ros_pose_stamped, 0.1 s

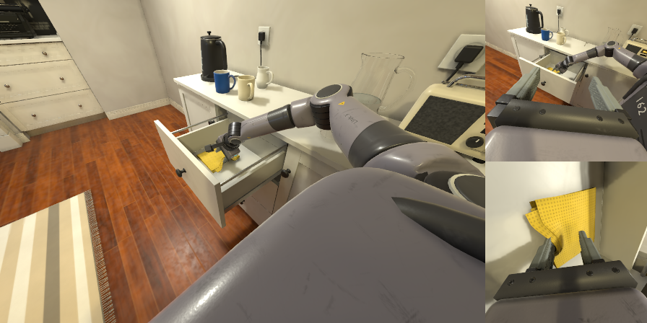R 615 -355 629, 56 -2 -83, 83 1 56, 48. L 353 82 1024, 40 -89 -22, -91 -41 -3, 94. Camera 122 -55 1094, 57 -49 -66, -65 -76 0
right_pose: {position: {x: 0.6155, y: -0.3554, z: 0.6286}, orientation: {x: 0.675, y: 0.677, z: 0.199, w: 0.218}}
right_gripper: {position: 0.0476}
left_pose: {position: {x: 0.3534, y: 0.0818, z: 1.0241}, orientation: {x: 0.649, y: -0.432, z: 0.531, w: 0.331}}
left_gripper: {position: 0.0940}

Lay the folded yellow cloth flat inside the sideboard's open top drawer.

right_pose: {position: {x: 0.6020, y: -0.3558, z: 0.6406}, orientation: {x: 0.675, y: 0.677, z: 0.199, w: 0.218}}
right_gripper: {position: 0.0547}
left_pose: {position: {x: 0.3533, y: 0.0818, z: 1.0240}, orientation: {x: 0.649, y: -0.432, z: 0.531, w: 0.331}}
